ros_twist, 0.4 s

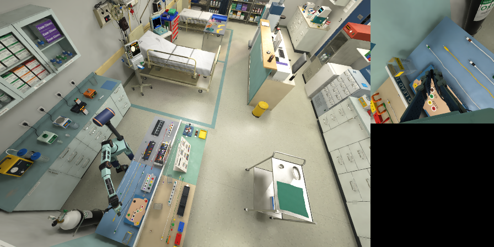R 813 -93 1061, 35 -26 -90, -91 -33 -26, 10. Base. Camera 1061 474 2764, -45 30 -84, 48 88 5

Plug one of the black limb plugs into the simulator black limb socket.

twist: {linear: {x: -0.056, y: 0.157, z: 0.003}, angular: {x: 0.60, y: 0.06, z: -0.37}}
gripper: {position: 0.000}
cmd_vel: {linear: {x: 0.000, y: 0.000}, angular: {z: 0.000}}
